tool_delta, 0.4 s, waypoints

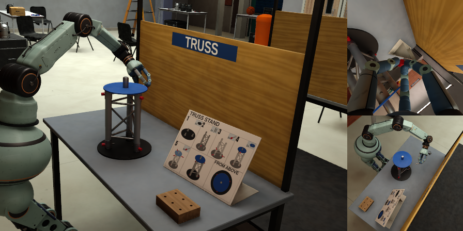R -107 480 1835, 64 59 -49, 52 -80 -29, 6, tips 0 -22 146, 5 2 147, -6 1 147. Base. Camera 1484, 2 33 94, 100 -6 0

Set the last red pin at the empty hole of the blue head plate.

R479476450459494495507t500514494i479489485m521489485 B500500500
